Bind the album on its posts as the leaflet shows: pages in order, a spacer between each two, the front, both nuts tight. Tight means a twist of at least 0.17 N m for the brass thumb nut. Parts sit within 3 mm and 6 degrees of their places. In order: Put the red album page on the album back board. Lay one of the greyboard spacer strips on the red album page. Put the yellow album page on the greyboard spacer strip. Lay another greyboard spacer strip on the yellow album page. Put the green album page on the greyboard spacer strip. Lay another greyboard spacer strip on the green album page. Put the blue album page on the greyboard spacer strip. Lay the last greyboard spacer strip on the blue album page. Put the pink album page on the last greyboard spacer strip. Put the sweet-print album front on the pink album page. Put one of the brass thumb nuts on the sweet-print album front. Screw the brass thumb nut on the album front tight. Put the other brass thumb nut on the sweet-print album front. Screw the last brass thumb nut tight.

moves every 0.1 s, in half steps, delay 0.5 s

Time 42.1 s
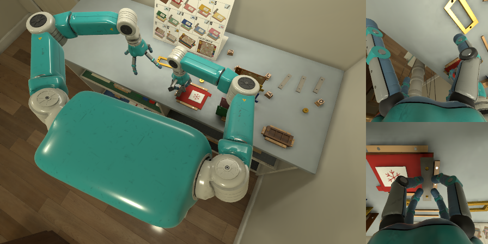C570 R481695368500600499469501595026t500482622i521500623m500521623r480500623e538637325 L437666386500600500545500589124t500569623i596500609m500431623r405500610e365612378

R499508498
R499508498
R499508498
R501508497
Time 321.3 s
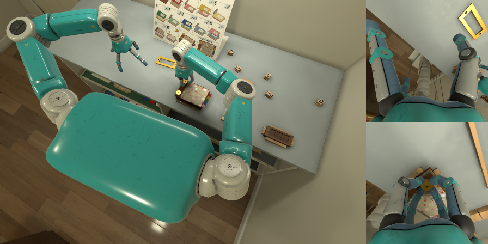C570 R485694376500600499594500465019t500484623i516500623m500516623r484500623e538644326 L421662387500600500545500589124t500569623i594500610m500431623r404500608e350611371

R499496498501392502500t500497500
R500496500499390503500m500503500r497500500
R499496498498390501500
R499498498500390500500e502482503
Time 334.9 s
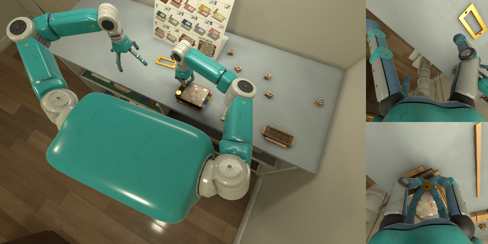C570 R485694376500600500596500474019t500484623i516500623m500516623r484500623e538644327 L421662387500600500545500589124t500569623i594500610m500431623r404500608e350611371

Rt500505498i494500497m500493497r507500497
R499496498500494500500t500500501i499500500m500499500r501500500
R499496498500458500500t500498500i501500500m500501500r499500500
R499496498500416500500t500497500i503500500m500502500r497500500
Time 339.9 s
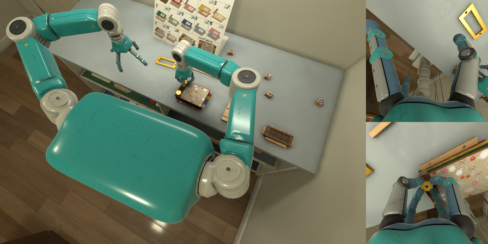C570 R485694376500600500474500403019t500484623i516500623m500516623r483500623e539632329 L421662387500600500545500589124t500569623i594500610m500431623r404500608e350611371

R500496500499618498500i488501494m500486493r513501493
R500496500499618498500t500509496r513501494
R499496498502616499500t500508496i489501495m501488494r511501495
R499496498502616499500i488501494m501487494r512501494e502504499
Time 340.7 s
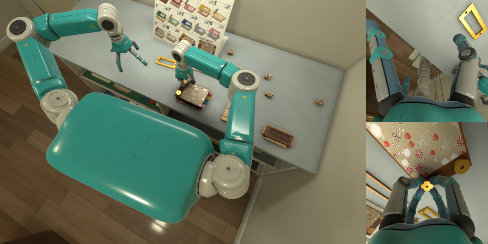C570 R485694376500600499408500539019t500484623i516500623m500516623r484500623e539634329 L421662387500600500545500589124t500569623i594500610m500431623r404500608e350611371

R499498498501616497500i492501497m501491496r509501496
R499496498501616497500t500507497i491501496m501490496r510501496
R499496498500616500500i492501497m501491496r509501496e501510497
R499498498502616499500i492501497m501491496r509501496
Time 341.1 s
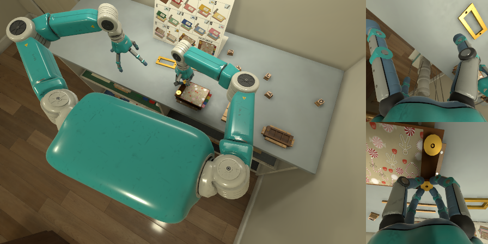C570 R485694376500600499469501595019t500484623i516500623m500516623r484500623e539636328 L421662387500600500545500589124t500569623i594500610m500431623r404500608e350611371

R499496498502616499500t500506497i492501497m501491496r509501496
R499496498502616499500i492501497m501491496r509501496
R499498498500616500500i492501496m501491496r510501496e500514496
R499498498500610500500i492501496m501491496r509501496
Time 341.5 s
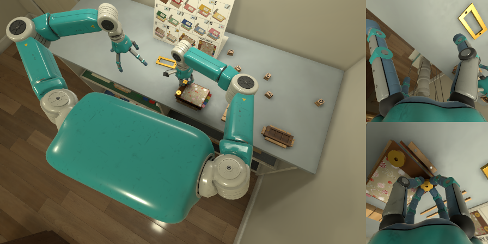C570 R485695376500600499560500580019t500484623i516500623m500516623r483500623e539639328 L421662387500600500545500589124t500569623i594500610m500431623r404500608e350611371

R499496498499582498500i492501496m501490496r509501496
R499496498499550498500i492501497m501490496r510501496
R499498498502522499500i492501497m501490496r510501496
Ri492501496m502490495r510501495
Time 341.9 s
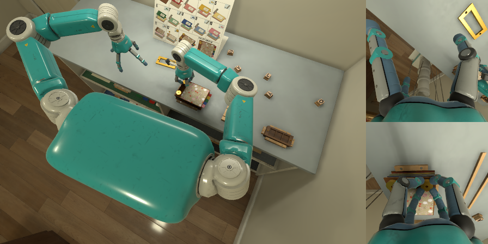C570 R485695376500600500598500518019t500484623i516500623m500516623r483500623e538641327 L421662387500600500545500589124t500569623i594500610m500431623r404500608e350611371

Ri492501496m502490495r509501495
R499496498500500500500i492501496m502490495r509501495
Ri492501497m502491496r509501496
Rt500505498i494501497m501493497r507501497
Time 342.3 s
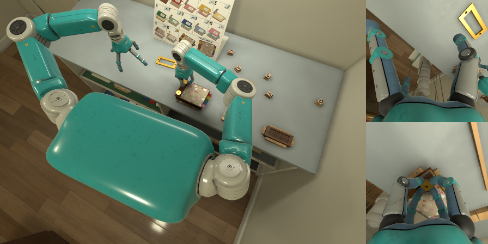C570 R485695376500600499594500466019t500484623i516500623m500516623r483500623e538644327 L421662387500600500545500589124t500569623i594500610m500431623r404500608e350611371

R499496498500502500500t500502499i498500499m500498499r502500499
R499496498500494500500t500499500i501500500m500501500r499500500
R499498498500456500500t500498500i502500500m500502500r498500500
R499498498500414500500t500497500i503500500m500503500r497500500
R502498499498394501500t500497500e505480504
R502498499499388503500
R500496500501388502500i502500500m500502500r499500500
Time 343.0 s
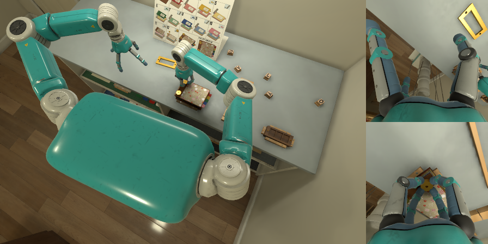C570 R485695376500600500594500465021t500483623i517500623m500517623r483500623e538644327 L421662387500600500545500589124t500569623i594500610m500431623r404500608e350611371

R499496498500388500500r499500500
R499496498500390500500t500499500r499500500
R499498498498390501500
R499498498498390501500e500482504
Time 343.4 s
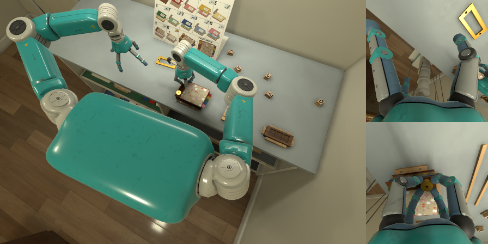C570 R485695376500600499597500526027t500480623i520500623m500520623r480500623e538642327 L421662387500600500545500589124t500569623i594500610m500431623r404500608e350611371

R499498498499390503500
R502496499499390503500
R501496497500388500500
R499496498500388500500
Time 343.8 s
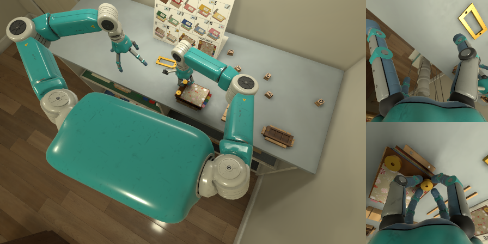C570 R485695376500600500537500593030t500479623i521500623m500521623r479500623e539639328 L421662387500600500545500589124t500569623i594500610m500431623r404500608e350611371

R497498499499388503500
R499498498499388503500
R501498497500390500500e501486502
R499496498500388500500
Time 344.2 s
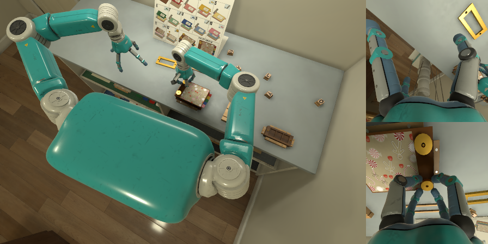C570 R485694376500600499467501595030t500478623i521500623m500521623r479500623e539636328 L421662387500600500545500589124t500569623i594500610m500431623r404500608e350611371

R500496500501388502500
R499498498501388502500
R501498497500388500500
R499496498500390500500
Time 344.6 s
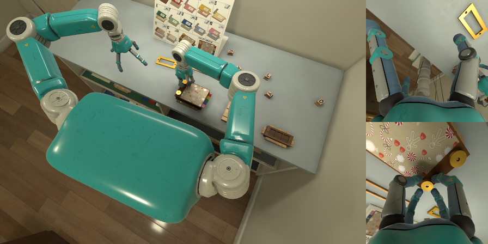C570 R485695376500600499405500531030t500478623i521500623m500521623r479500623e539634329 L421662387500600500545500589124t500569623i594500610m500431623r404500608e350611371

R500496500498396501500t500504500i496500500m500495500r504500500e498492501
R500498500500434500500i495500500m500494500r505500500
R499498498500476500500t500504500
R499498498500496500500t500504500i495500500m500499499r505500500
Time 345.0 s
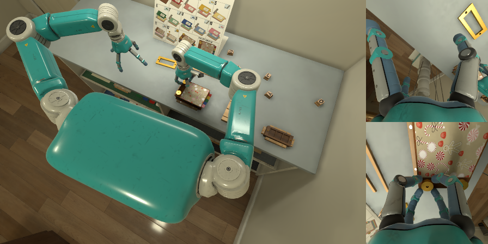C570 R485695376500600500413500451030t500478623i521500623m500521623r479500623e539633329 L421662387500600500545500589124t500569623i594500610m500431623r404500608e350611371

Rt500504500i495500500r503500500
Rt500501500i499500499m500498499r501500499
Rt500502498i494500497m500491497r506500497
Rt500506496i489500494m500486494r511500494
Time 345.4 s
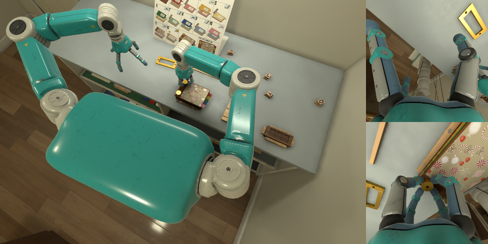C570 R485695376500600499447500415022t500482623i518500623m500518624r482500623e539632329 L421662387500600500545500589124t500569623i594500610m500431623r404500608e350611371

R499498498500508500500t500508496i486500493m500484493r514500493
R499496498500548500500m500486493
R499496498502588499500
R499496498502592499500m500487494e503502498
R499496498500576500500
R500496500500558500500
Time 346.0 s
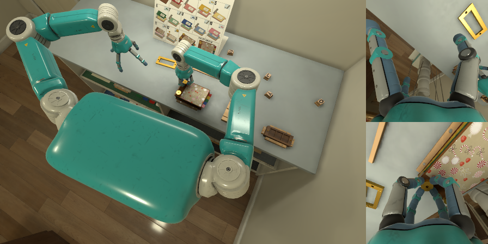C570 R485695376500600499445500416019t500484622i516500623m500516623r484500623e539632329 L421662387500600500545500589124t500569623i594500610m500431623r404500608e350611371

R499496498500546500500
R499496498502540499500
R499496498500538500500
R499496498500536500500
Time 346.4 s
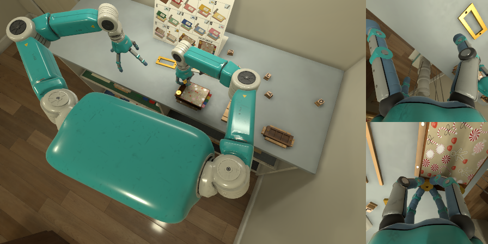C570 R485695376500600500410500456019t500484622i516500623m500516623r484500623e539633329 L421662387500600500545500589124t500569623i594500610m500431623r404500608e350611371

R499496498500536500500
R499496498499538498500e498496501
R499496498499536498500
R500496500502526499500
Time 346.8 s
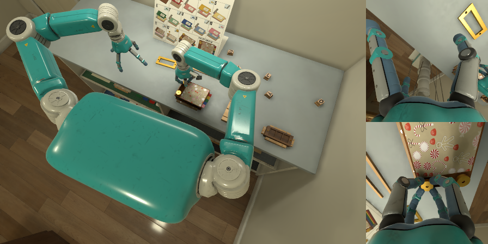C570 R485695376500600500401500489019t500484622i516500623m500516623r484500623e539634329 L421662387500600500545500589124t500569623i594500610m500431623r404500608e350611371

R499496498502518499500
R501496497500514500500
R500496500500514500500
R500496500500512500500
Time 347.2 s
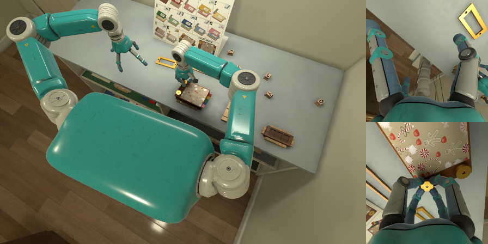C570 R485695376500600499402500520019t500484622i516500623m500516623r484500623e539634329 L421662387500600500545500589124t500569623i594500610m500431623r404500608e350611371

R499496498500512500500
R499496498500514500500
R499496498500514500500
R499496498500512500500
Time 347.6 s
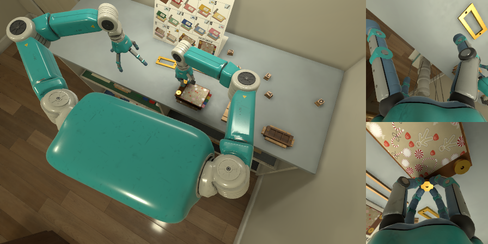C570 R485695376500600499405500531019t500484622i516500623m500516623r484500623e539634329 L421662387500600500545500589124t500569623i594500610m500431623r404500608e350611371

R500496500500512500500
R500496500500514500500
R499496498502514499500
R499496498502514499500
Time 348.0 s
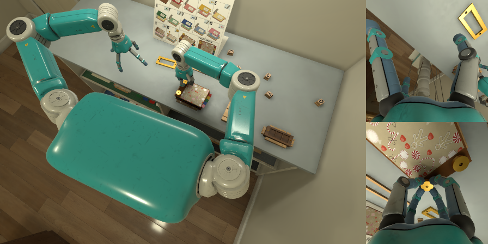C570 R485695376500600499408500540019t500484622i516500623m500516623r484500623e539634329 L421662387500600500545500589124t500569623i594500610m500431623r404500608e350611371

R500496500500514500500
R500496500500514500500
R499498498500496500500
hold
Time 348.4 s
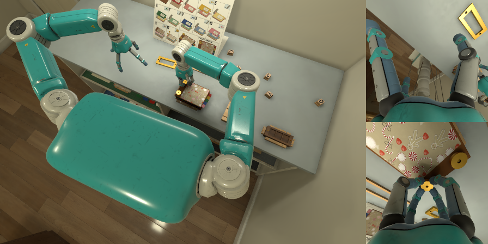C570 R485695376500600499412500547019t500484623i516500623m500516623r484500623e539635329 L421662387500600500545500589124t500569623i594500610m500431623r404500608e350611371

hold
R499496498
hold
R499496498502504499500t500511494i483500491m500484492r516500492
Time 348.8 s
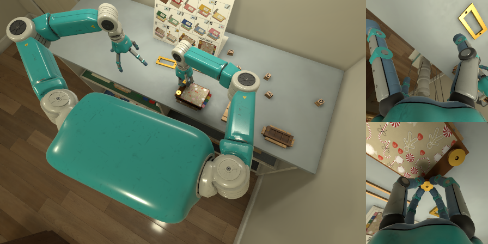C570 R485695376500600500416500554019t500484623i516500623m500516623r484500623e539635329 L421662387500600500545500589124t500569623i594500610m500431623r404500608e350611371

R499496498502510499500t500512494i482500490m500483491r517500491
R499496498500516500500
R499496498500520500500
R499496498500524500500
R499496498500524500500
